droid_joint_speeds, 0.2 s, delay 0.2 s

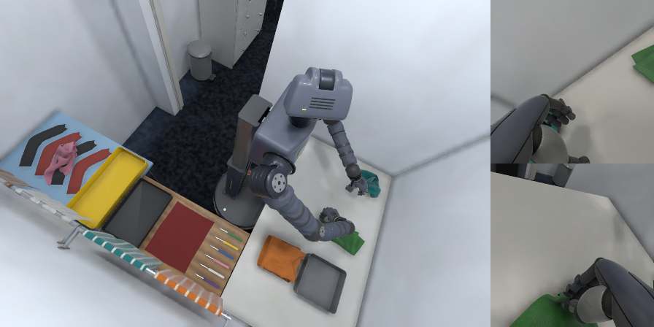R joints 53 3 -95 38 106 -60 -104, 478 -14 810, 8 -10 -99, -61 79 -13, 0, tips 17 39 125, 22 53 126, 4 49 127, -12 47 122, -28 49 109. L joints 23 34 -51 90 3 -57 62, 556 210 887, 8 1 -100, -99 -15 -8, 60, tips 15 -9 124, 21 -84 125, 4 -84 125, -12 -85 121, -27 -87 109. Torso joints 889. Base. Camera 48 -497 2085, -10 38 -92, 85 51 12

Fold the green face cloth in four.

[0.09, 0.14, -0.03, 0.33, -0.09, 0.06, 0.27, 1.00, 0.000, 0.000, 0.000, 0.000, 0.000, 0.000, 0.000, 0.000, 0.000, 0.000, 0.000, 0.000, 0.000, 0.000, 0.000, 0.00, 0.00, 0.00, 0.00, 0.00, 0.00, 0.00, 0.37, 0.000, 0.000, 0.000, 0.000, 0.000, 0.000, 0.000, 0.000, 0.000, 0.000, 0.000, 0.000, 0.000, 0.000, 0.000, 0.000, 0.000, 0.000, 0.00]
